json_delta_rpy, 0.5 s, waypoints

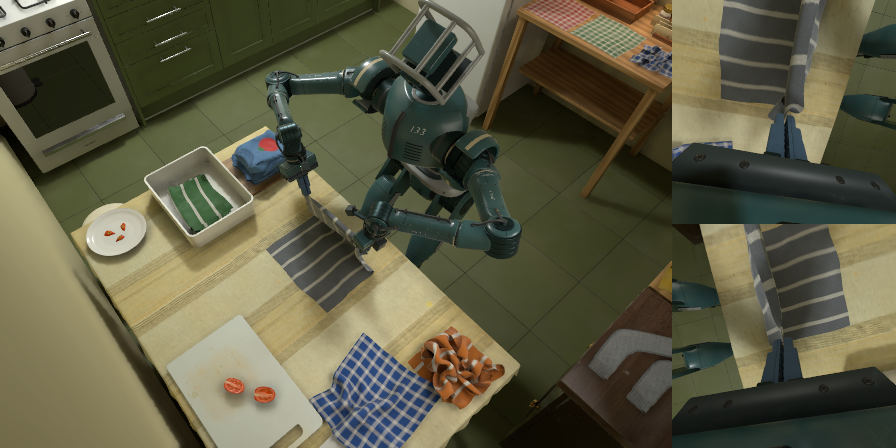R 411 -108 945, 1 34 -94, 100 2 2, 3. L 399 174 943, 1 -20 -98, -100 -1 -1, 3. Base. Camera 958 734 2180, -36 -45 -82, -79 62 1

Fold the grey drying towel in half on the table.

{"right": {"position": {"x": 65.3, "y": 4.0, "z": -46.5}, "rotation": {"roll": 0.3, "pitch": -2.6, "yaw": -1.2}, "grip": 0.03}, "left": {"position": {"x": 61.0, "y": 4.8, "z": -47.5}, "rotation": {"roll": 0.1, "pitch": -2.5, "yaw": 0.8}, "grip": 0.03}, "base": {"forward": 0.1, "left": -0.1, "turn_left": 0.0}}
